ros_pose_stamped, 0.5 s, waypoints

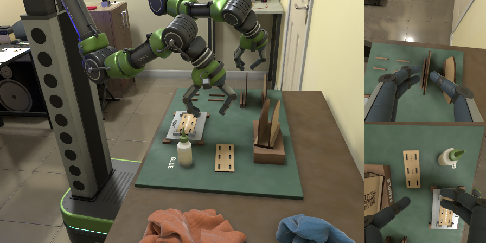R 590 -395 129, 1 -6 -100, -98 -19 0, 54, tips 0 -36 134, 12 35 135, -12 35 135. L 668 -55 152, -16 39 -91, 99 12 -12, 18, tips 0 18 146, 12 -17 147, -12 -17 147. Base. Camera 737 -1186 561, -24 84 -49, 97 25 -5
right_pose: {position: {x: 0.5897, y: -0.3947, z: 0.1293}, orientation: {x: 0.771, y: -0.637, z: 0.023, w: 0.019}}
right_gripper: {position: 0.0537}
right_thumb: {thumb_x: 0.0000, thumb_y: -0.0360, thumb_z: 0.1338}
right_index: {index_x: 0.0115, index_y: 0.0347, index_z: 0.1349}
right_middle: {middle_x: -0.0115, middle_y: 0.0348, middle_z: 0.1346}
left_pose: {position: {x: 0.6682, y: -0.0549, z: 0.1521}, orientation: {x: -0.656, y: -0.723, z: -0.095, w: 0.196}}
left_gripper: {position: 0.0180}
left_thumb: {thumb_x: 0.0000, thumb_y: 0.0178, thumb_z: 0.1455}
left_index: {index_x: 0.0115, index_y: -0.0173, index_z: 0.1466}
left_middle: {middle_x: -0.0115, middle_y: -0.0172, middle_z: 0.1469}
base: {forward: 0.0000, left: 0.0000, turn_left: 0.000}

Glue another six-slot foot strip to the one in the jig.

right_pose: {position: {x: 0.6377, y: -0.4363, z: 0.0482}, orientation: {x: 0.751, y: -0.660, z: -0.002, w: 0.000}}
right_gripper: {position: 0.0538}
right_thumb: {thumb_x: 0.0000, thumb_y: -0.0357, thumb_z: 0.1337}
right_index: {index_x: 0.0115, index_y: 0.0348, index_z: 0.1348}
right_middle: {middle_x: -0.0115, middle_y: 0.0350, middle_z: 0.1343}
left_pose: {position: {x: 0.6683, y: -0.0548, z: 0.1520}, orientation: {x: -0.656, y: -0.723, z: -0.095, w: 0.196}}
left_gripper: {position: 0.0176}
left_thumb: {thumb_x: 0.0000, thumb_y: 0.0178, thumb_z: 0.1456}
left_index: {index_x: 0.0115, index_y: -0.0178, index_z: 0.1464}
left_middle: {middle_x: -0.0115, middle_y: -0.0171, middle_z: 0.1469}
base: {forward: 0.0000, left: 0.0001, turn_left: 0.000}
